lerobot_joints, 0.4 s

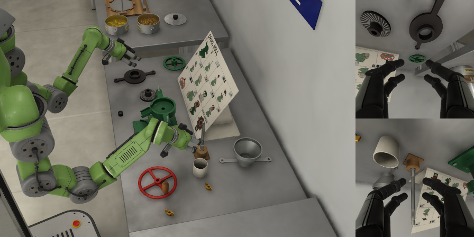R joints 1 -7 39 90 40 -94 -76, 629 -159 124, 68 18 -71, -26 97 0, 34, tips 18 -25 147, 18 24 147, -18 24 147, -18 -24 147. L joints 27 7 25 95 46 -101 -76, 624 396 149, 71 6 -71, -9 100 0, 44, tips 18 30 147, 18 -30 146, -18 -30 146, -18 30 146. Torso joints 679. Base. Camera 86 -1045 1290, 33 62 -71, 89 -47 1
{"right_j1.pos": 1.2, "right_j2.pos": -7.3, "right_j3.pos": 38.6, "right_j4.pos": 90.5, "right_j5.pos": 39.6, "right_j6.pos": -93.6, "right_j7.pos": -76.0, "right_grip.pos": 27, "right_thumb_x.pos": 18.4, "right_thumb_y.pos": -25.2, "right_thumb_z.pos": 146.7, "right_index_x.pos": 18.4, "right_index_y.pos": 24.5, "right_index_z.pos": 146.6, "right_middle_x.pos": -18.4, "right_middle_y.pos": 24.5, "right_middle_z.pos": 146.6, "right_ring_x.pos": -18.4, "right_ring_y.pos": -24.4, "right_ring_z.pos": 146.6, "left_j1.pos": 26.5, "left_j2.pos": 7.3, "left_j3.pos": 24.8, "left_j4.pos": 94.5, "left_j5.pos": 46.2, "left_j6.pos": -100.7, "left_j7.pos": -76.1, "left_grip.pos": 35, "left_thumb_x.pos": 18.4, "left_thumb_y.pos": 29.7, "left_thumb_z.pos": 146.6, "left_index_x.pos": 18.4, "left_index_y.pos": -29.9, "left_index_z.pos": 146.3, "left_middle_x.pos": -18.4, "left_middle_y.pos": -29.9, "left_middle_z.pos": 146.3, "left_ring_x.pos": -18.4, "left_ring_y.pos": 29.6, "left_ring_z.pos": 146.4, "t1.pos": 678.8, "forward.pos": 0.0, "left.pos": 0.0, "turn_left.pos": 0.0}

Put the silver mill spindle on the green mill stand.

{"right_j1.pos": 1.1, "right_j2.pos": -6.3, "right_j3.pos": 37.9, "right_j4.pos": 89.3, "right_j5.pos": 39.1, "right_j6.pos": -92.5, "right_j7.pos": -76.6, "right_grip.pos": 27, "right_thumb_x.pos": 18.4, "right_thumb_y.pos": -25.3, "right_thumb_z.pos": 146.8, "right_index_x.pos": 18.4, "right_index_y.pos": 25.3, "right_index_z.pos": 147.1, "right_middle_x.pos": -18.4, "right_middle_y.pos": 25.3, "right_middle_z.pos": 147.1, "right_ring_x.pos": -18.4, "right_ring_y.pos": -25.3, "right_ring_z.pos": 147.1, "left_j1.pos": 26.5, "left_j2.pos": 7.3, "left_j3.pos": 24.7, "left_j4.pos": 94.4, "left_j5.pos": 46.1, "left_j6.pos": -100.5, "left_j7.pos": -76.2, "left_grip.pos": 35, "left_thumb_x.pos": 18.4, "left_thumb_y.pos": 29.9, "left_thumb_z.pos": 147.0, "left_index_x.pos": 18.4, "left_index_y.pos": -30.1, "left_index_z.pos": 145.8, "left_middle_x.pos": -18.4, "left_middle_y.pos": -30.1, "left_middle_z.pos": 145.8, "left_ring_x.pos": -18.4, "left_ring_y.pos": 29.2, "left_ring_z.pos": 146.8, "t1.pos": 679.0, "forward.pos": 0.0, "left.pos": -0.1, "turn_left.pos": 0.0}
